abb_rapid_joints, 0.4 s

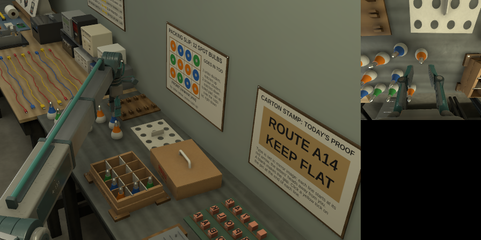R joints -10 94 215 213 0 -94 50, 922 161 950, 0 0 -100, -64 -77 0, 36. Torso joints 627. Base. Camera -489 -583 1868, 81 26 -52, 32 -95 2
MoveAbsJ [-10.4,93.9,215.2,213.4,0.2,-93.9,50.0], vmax, fine, tool0;
g_MoveTo 35.7;
Set_torso [626.7];
Set_base [0.0,0.0,0.0];

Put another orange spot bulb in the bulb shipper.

MoveAbsJ [-10.4,91.9,213.8,212.1,0.2,-91.8,50.0], vmax, fine, tool0;
